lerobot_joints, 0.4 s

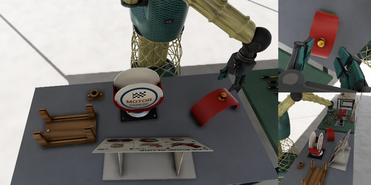R joints 132 3 50 84 -40 -68 -51, 756 134 261, -1 -1 -100, -96 -27 1, 60. Torso joints 529. Camera 1211 -341 913, -57 9 -82, 14 99 1
{"j1.pos": 132.0, "j2.pos": 3.1, "j3.pos": 49.9, "j4.pos": 83.8, "j5.pos": -39.7, "j6.pos": -68.3, "j7.pos": -51.2, "grip.pos": 54, "t1.pos": 528.6}

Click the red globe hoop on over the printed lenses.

{"j1.pos": 128.3, "j2.pos": 1.6, "j3.pos": 49.4, "j4.pos": 83.7, "j5.pos": -42.1, "j6.pos": -64.7, "j7.pos": -52.0, "grip.pos": 54, "t1.pos": 529.1}
